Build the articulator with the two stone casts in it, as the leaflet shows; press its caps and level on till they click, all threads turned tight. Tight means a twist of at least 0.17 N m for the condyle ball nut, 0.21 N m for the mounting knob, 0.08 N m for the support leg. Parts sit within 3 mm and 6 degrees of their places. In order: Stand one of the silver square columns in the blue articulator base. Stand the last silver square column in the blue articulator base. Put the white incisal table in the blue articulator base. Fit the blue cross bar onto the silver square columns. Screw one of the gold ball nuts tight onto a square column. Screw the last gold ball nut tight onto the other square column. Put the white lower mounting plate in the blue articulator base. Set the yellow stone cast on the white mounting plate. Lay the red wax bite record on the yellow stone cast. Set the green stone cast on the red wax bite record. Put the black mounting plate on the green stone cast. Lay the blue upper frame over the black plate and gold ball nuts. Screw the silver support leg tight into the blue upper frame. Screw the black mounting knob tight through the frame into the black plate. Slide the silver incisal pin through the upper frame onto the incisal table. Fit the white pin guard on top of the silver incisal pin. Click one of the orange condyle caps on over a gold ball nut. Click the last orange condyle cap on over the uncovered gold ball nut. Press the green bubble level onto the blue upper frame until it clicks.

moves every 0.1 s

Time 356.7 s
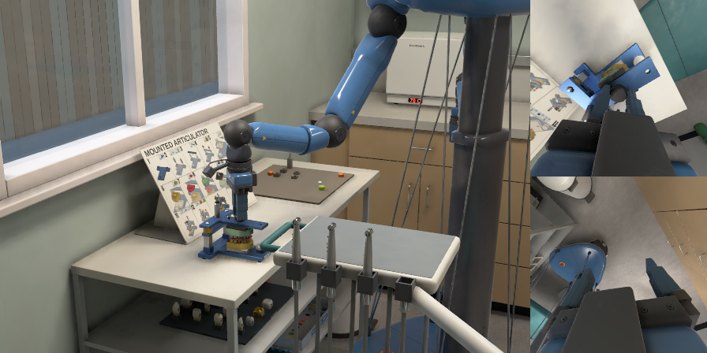C517 R695666913500600500582500557094e681631838 L484664693501600500529500404031e549615738

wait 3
L500501500
L500502500500504500500
L501502500500522500500
L500502500500541500500
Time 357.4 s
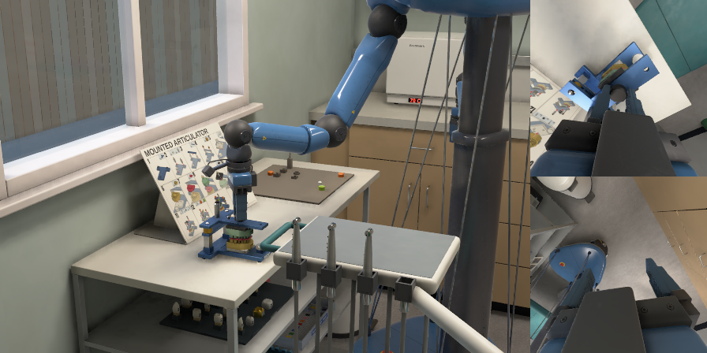C517 R695666913500600500582500557094e681631838 L484664693500600500515500401031e549615738

L500502500500549500500
L500502500500551500500
L501502500501551500500
L501502500501551500500
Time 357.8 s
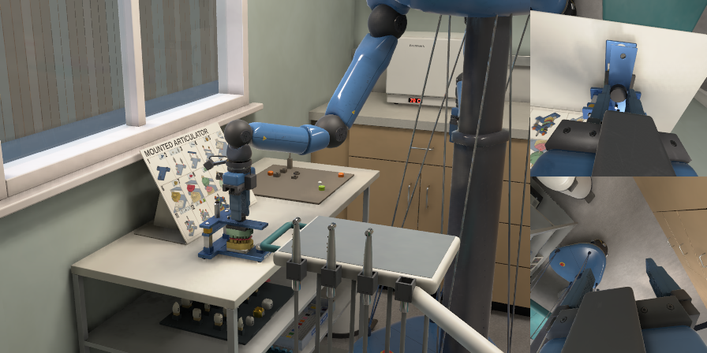C517 R695666913500600500582500557094e681631838 L484664693500600500451500413031e549615738

L500502500500551500500
L500502500500551500500
L501502500500551500500
L501502500500551499500
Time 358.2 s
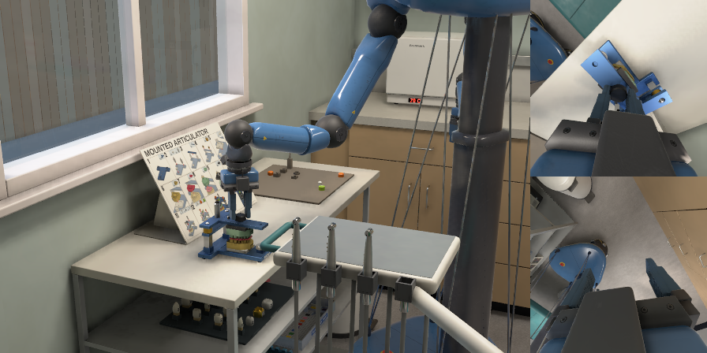C517 R695666913500600500582500557094e681631838 L484664693500600500402500482031e549615738

L500502500500551499500
L500502500501551499500
L501502500501551500500
L501502500500551500500
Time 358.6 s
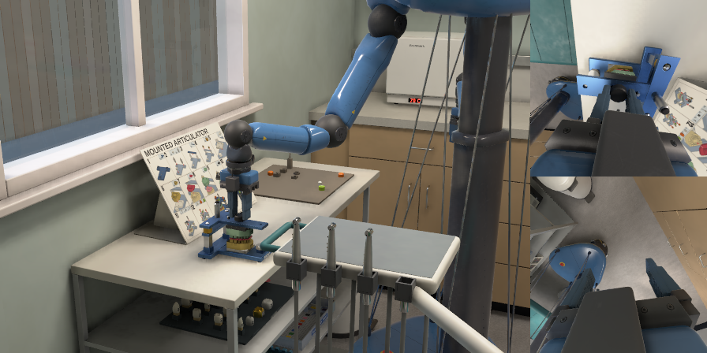C517 R695666913500600500582500557094e681631838 L484664693500600500412500548031e549615738

L500502500500551499500
L500502500500551499500
L501502500500551500500
L501502500500551500500
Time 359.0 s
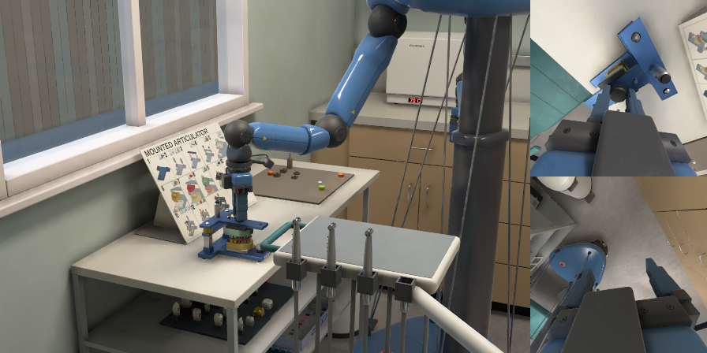C517 R695666913500600500582500557094e681631838 L484664693500600500481500598031e549615738

L501502499500551500500
L500502500500551499500
L500502500500551499500
L501502500500551500500
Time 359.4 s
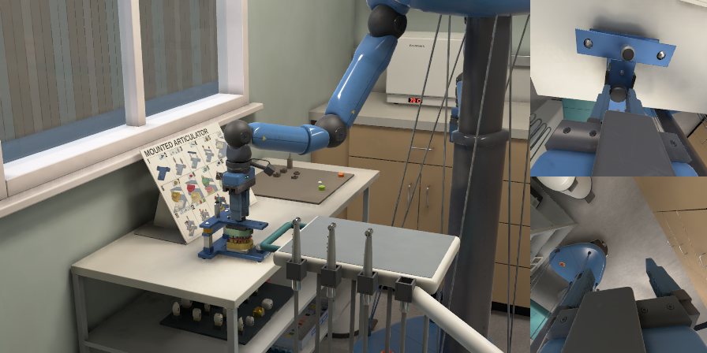C517 R695666913500600500582500557094e681631838 L484664693501600500547500588031e549615738

L501502500500551500500
L500502500500550500500
L500502500500551500500
L501502500500548500500
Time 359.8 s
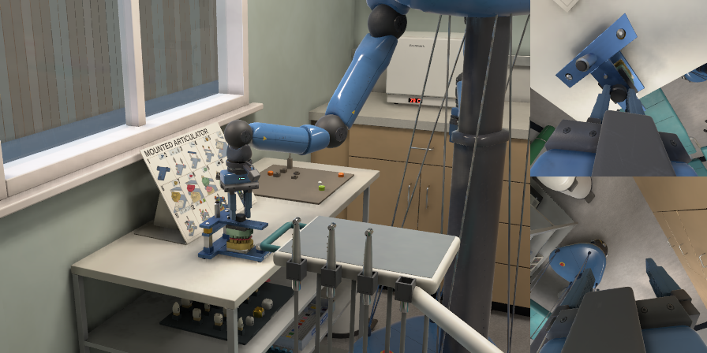C517 R695666913500600500582500557094e681631838 L484664693500600500598500521031e549615738

L501502500500530500500
hold
L501502500500503499500
hold
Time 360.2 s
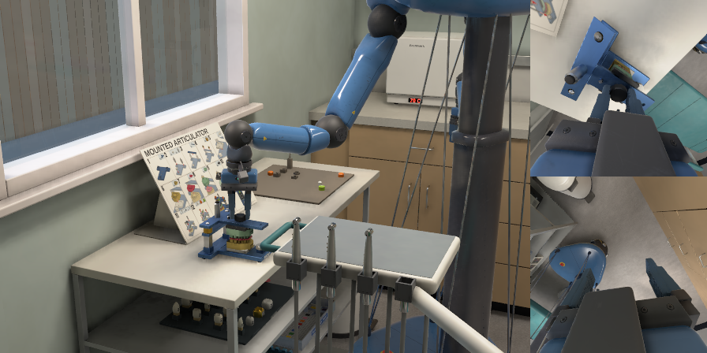C517 R695666913500600500582500557094e681631838 L484665693500600500600500496031e549615738

hold
L501502500501501500516
hold
L500502500500501499500
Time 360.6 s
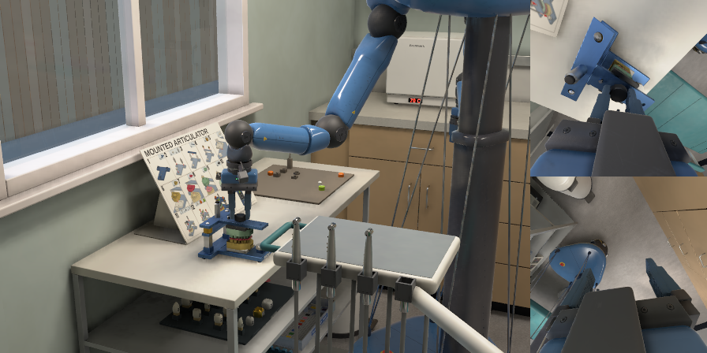C517 R695666913500600500582500557094e681631838 L484665693500600500600500496031e549615738

hold
hold
L501502500
hold
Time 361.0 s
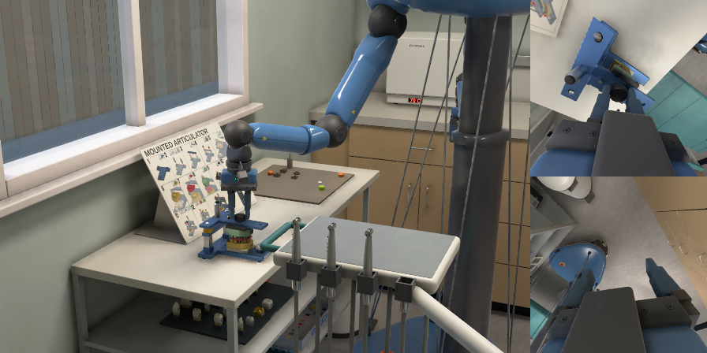C517 R695666913500600500582500557094e681631838 L484665693500600500600500495036e549615738

L500501500500501500500
L500499500
L500492500
L501484503
